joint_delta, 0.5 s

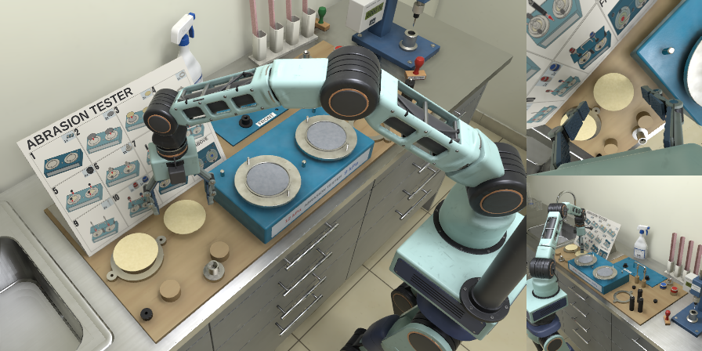R joints -41 51 -7 66 7 64 64, 530 376 86, -1 0 -100, -51 -86 0, 112. Torso joints 426. Base. Camera -84 734 1002, 45 -46 -76, -70 -71 1

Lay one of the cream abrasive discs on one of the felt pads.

R501525502507502468499500 B500500500
